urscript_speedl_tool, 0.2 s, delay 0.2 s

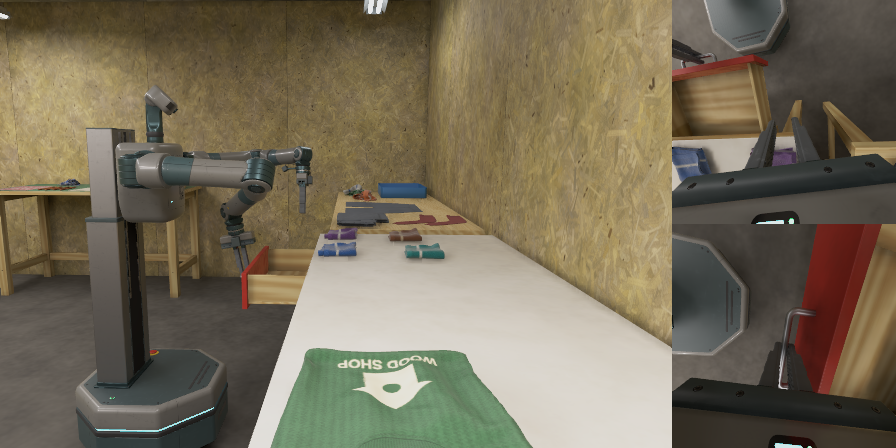R -358 507 1873, 18 98 -1, 98 -18 -2, 12. L -151 296 2198, 0 98 -18, 1 18 98, 29. Base. Camera 1206, 0 16 99, 100 0 0

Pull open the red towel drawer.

speedl(in_tool([-0.001, -0.002, 0.000, 0.00, 0.00, 0.00]), a=5) # right
rq_move(255) # right
speedl(in_tool([0.000, 0.000, 0.000, 0.00, 0.00, 0.00]), a=5) # left
rq_move(197) # left
set_base([0.000, 0.000, 0.00])
